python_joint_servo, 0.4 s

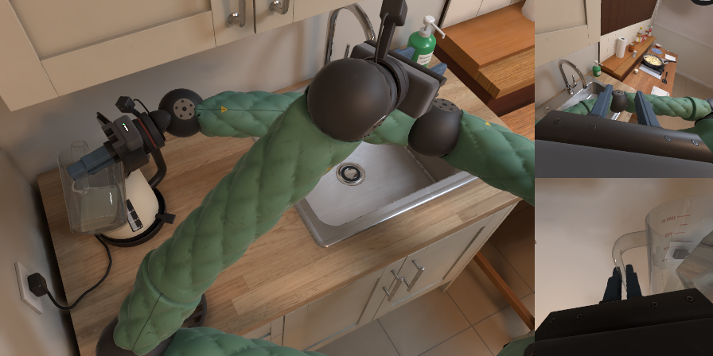R joints 86 -22 -73 53 -47 30 19, 716 665 1283, -14 99 -10, 27 -5 -96, 9. L joints 78 53 -22 132 -73 71 18, 513 162 1487, 36 -85 -37, -92 -39 0, 40. Torso joints 688. Camera 155 572 1930, 52 -24 -82, -44 -90 -1
right.servo_j([1.506, -0.383, -1.282, 0.931, -0.829, 0.528, 0.339])
right.gripper.move(0.009)
left.servo_j([1.358, 0.922, -0.391, 2.301, -1.282, 1.243, 0.310])
left.gripper.move(0.040)
torso.move(0.688)

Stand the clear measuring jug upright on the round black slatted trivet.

right.servo_j([1.505, -0.386, -1.275, 0.923, -0.827, 0.535, 0.341])
right.gripper.move(0.000)
